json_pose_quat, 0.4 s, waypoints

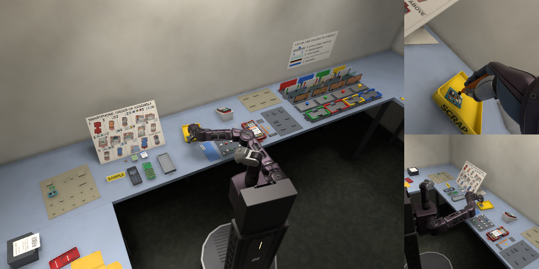R 628 162 878, 41 0 -91, 90 16 41, 0, tips 13 34 103, 21 48 107, 4 45 106, -9 36 47, -18 35 43. Base. Camera -716 481 2276, 67 -20 -72, -27 -96 1
{"arm": {"position": [0.628, 0.162, 0.878], "rotation": [0.159, 0.632, 0.746, 0.138], "gripper": 0.000, "thumb": [0.013, 0.034, 0.103], "index": [0.021, 0.048, 0.107], "middle": [0.004, 0.045, 0.106], "ring": [-0.009, 0.036, 0.047], "little": [-0.018, 0.035, 0.043]}, "base": [0.000, 0.000, 0.000]}

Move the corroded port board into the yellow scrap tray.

{"arm": {"position": [0.619, 0.129, 0.888], "rotation": [0.151, 0.633, 0.748, 0.131], "thumb": [0.014, 0.043, 0.100], "index": [0.019, 0.041, 0.105], "middle": [0.005, 0.041, 0.103], "ring": [-0.008, 0.036, 0.047]}}
